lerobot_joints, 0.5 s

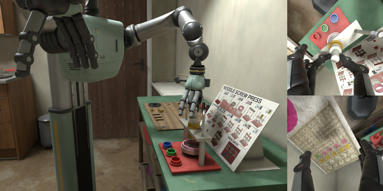R joints 5 139 -11 102 -73 46 13, 376 -546 440, 0 0 -100, 0 100 0, 126, tips 0 -75 145, 23 74 147, 0 74 147, -23 74 147. L joints 110 10 -115 92 -66 20 68, 528 14 215, -2 -2 -100, 24 97 -2, 16, tips 0 18 144, 23 -78 145, 0 -16 146, -23 -79 145. Torso joints 750. Base. Camera 677 -848 469, -39 89 -22, 92 40 -1
{"right_j1.pos": 4.6, "right_j2.pos": 138.5, "right_j3.pos": -10.6, "right_j4.pos": 102.3, "right_j5.pos": -73.0, "right_j6.pos": 46.1, "right_j7.pos": 12.8, "right_grip.pos": 100, "right_thumb_x.pos": 0.0, "right_thumb_y.pos": -75.3, "right_thumb_z.pos": 145.1, "right_index_x.pos": 23.0, "right_index_y.pos": 73.7, "right_index_z.pos": 146.7, "right_middle_x.pos": 0.0, "right_middle_y.pos": 73.7, "right_middle_z.pos": 146.7, "right_ring_x.pos": -23.0, "right_ring_y.pos": 73.7, "right_ring_z.pos": 146.7, "left_j1.pos": 110.4, "left_j2.pos": 9.6, "left_j3.pos": -115.2, "left_j4.pos": 92.0, "left_j5.pos": -66.5, "left_j6.pos": 20.2, "left_j7.pos": 68.0, "left_grip.pos": 12, "left_thumb_x.pos": 0.0, "left_thumb_y.pos": 17.8, "left_thumb_z.pos": 144.4, "left_index_x.pos": 23.0, "left_index_y.pos": -78.5, "left_index_z.pos": 144.7, "left_middle_x.pos": 0.0, "left_middle_y.pos": -15.5, "left_middle_z.pos": 146.1, "left_ring_x.pos": -23.0, "left_ring_y.pos": -79.5, "left_ring_z.pos": 144.8, "t1.pos": 749.5, "forward.pos": 0.0, "left.pos": 0.0, "turn_left.pos": 0.0}

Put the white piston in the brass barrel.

{"right_j1.pos": 4.7, "right_j2.pos": 138.5, "right_j3.pos": -10.7, "right_j4.pos": 102.5, "right_j5.pos": -73.0, "right_j6.pos": 46.0, "right_j7.pos": 12.8, "right_grip.pos": 100, "right_thumb_x.pos": 0.0, "right_thumb_y.pos": -75.3, "right_thumb_z.pos": 145.1, "right_index_x.pos": 23.0, "right_index_y.pos": 73.6, "right_index_z.pos": 146.8, "right_middle_x.pos": 0.0, "right_middle_y.pos": 73.6, "right_middle_z.pos": 146.8, "right_ring_x.pos": -23.0, "right_ring_y.pos": 73.6, "right_ring_z.pos": 146.8, "left_j1.pos": 107.4, "left_j2.pos": 8.8, "left_j3.pos": -117.8, "left_j4.pos": 91.4, "left_j5.pos": -63.5, "left_j6.pos": 17.5, "left_j7.pos": 68.3, "left_grip.pos": 2, "left_thumb_x.pos": 0.0, "left_thumb_y.pos": 16.3, "left_thumb_z.pos": 143.9, "left_index_x.pos": 23.0, "left_index_y.pos": -77.9, "left_index_z.pos": 144.7, "left_middle_x.pos": 0.0, "left_middle_y.pos": -13.1, "left_middle_z.pos": 145.2, "left_ring_x.pos": -23.0, "left_ring_y.pos": -79.2, "left_ring_z.pos": 145.0, "t1.pos": 750.2, "forward.pos": 0.0, "left.pos": 0.0, "turn_left.pos": 0.0}
